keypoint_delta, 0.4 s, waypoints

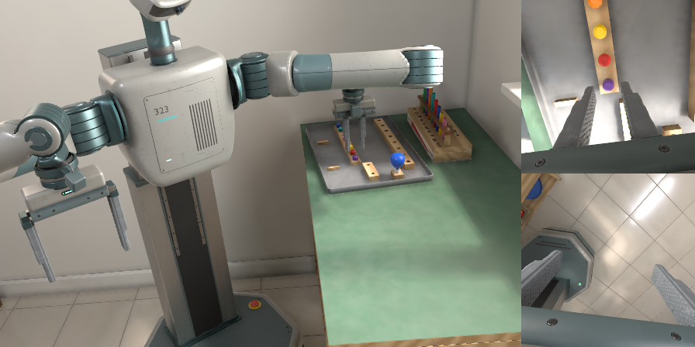R -382 545 751, 0 100 0, -85 0 -53, 128. L 226 765 1534, 0 100 0, 100 0 6, 36. Base. Camera 833, -6 48 88, 99 12 0

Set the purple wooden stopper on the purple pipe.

R500500500 L500535501 B500500500
